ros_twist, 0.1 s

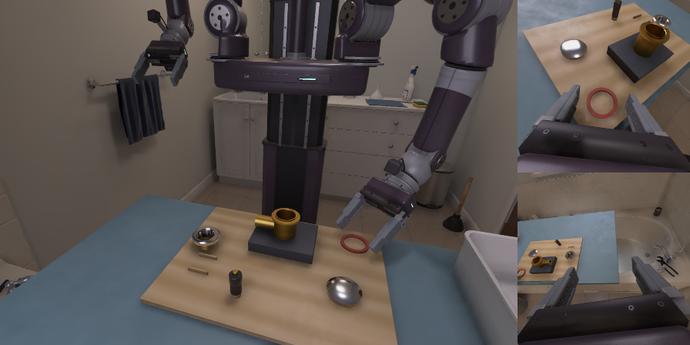R 255 -308 1165, 81 10 -58, 14 -99 2, 94. L 377 234 889, 55 -52 -65, -69 -73 0, 80. Base. Camera 882 170 1240, -87 -27 -42, -30 95 1

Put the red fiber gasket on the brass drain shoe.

right_twist: {linear: {x: 0.000, y: 0.000, z: 0.000}, angular: {x: 0.00, y: 0.00, z: 0.00}}
right_gripper: {position: 0.094}
left_twist: {linear: {x: 0.008, y: -0.014, z: -0.029}, angular: {x: 0.00, y: 0.00, z: 0.00}}
left_gripper: {position: 0.080}
cmd_vel: {linear: {x: 0.000, y: 0.000}, angular: {z: 0.00}}
